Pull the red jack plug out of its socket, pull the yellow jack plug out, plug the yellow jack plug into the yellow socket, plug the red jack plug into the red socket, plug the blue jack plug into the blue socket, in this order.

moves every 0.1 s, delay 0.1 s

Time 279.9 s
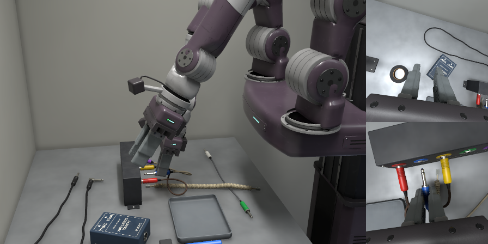C522 R485650524473596495484500599012e526531539 L478599442449585487475500597028e550496461

hold
hold
R496499500
R491499500500499500500
R490499499
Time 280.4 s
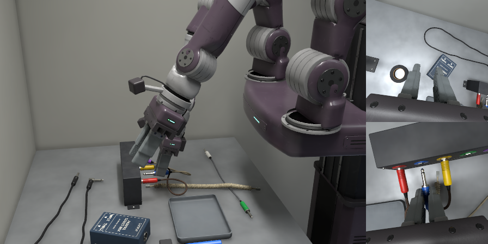C522 R484650523473596495483500599012e524531539 L478599442449585487475500597028e550496461

R490499499
R488499498
R487498498
R486498498
R485499498
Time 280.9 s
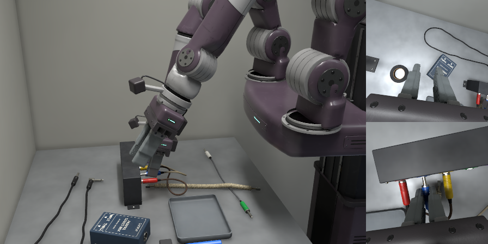C522 R478650523474596495483500598012e517530537 L478599442449585487475500597028e550496461

R484499498
R481499497
hold
R490498499
hold
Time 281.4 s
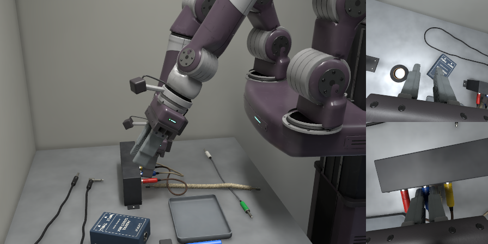C522 R475650522475597495482500598012e514530536 L478599442449585487475500597028e550496461

hold
R495498500
R499498500500500502515
R500498501
hold
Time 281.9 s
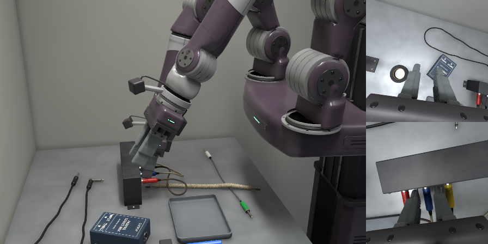C522 R475650522474596495482500598027e515531537 L477599442449585487475500597028e550496461

hold
R503497500
R506488500
R510477502500500500507
R517466505
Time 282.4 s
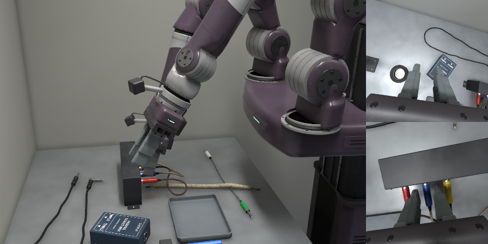C522 R477645522473596495482500598029e518526537 L478599442449585487475500597028e550496461

R524460509500500500517
R530461513
R532465514500500499505
R526473512
R518482508
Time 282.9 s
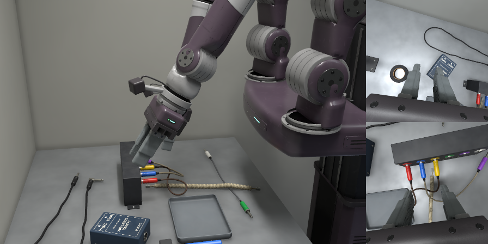C522 R491625528472596495482500598051e532507544 L478599442449585487475500597028e550496461

R510491504
hold
hold
hold
hold
